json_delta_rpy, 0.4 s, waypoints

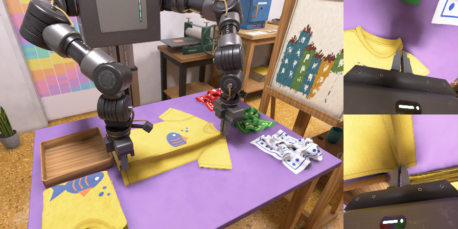R 627 -186 845, 0 0 -100, 100 -2 0, 5. L 630 209 846, 0 0 -100, 100 -1 0, 4. Base. Camera 1140 -280 1335, -76 39 -52, 46 89 0

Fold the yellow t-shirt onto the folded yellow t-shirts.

{"right": {"position": {"x": 5.4, "y": 1.7, "z": 57.4}, "rotation": {"roll": -0.3, "pitch": -1.1, "yaw": 0.0}, "grip": 0.06}, "left": {"position": {"x": 5.3, "y": 3.4, "z": 59.3}, "rotation": {"roll": 0.4, "pitch": -1.8, "yaw": 0.1}, "grip": 0.05}, "base": {"forward": 0.1, "left": 0.0, "turn_left": 0.0}}
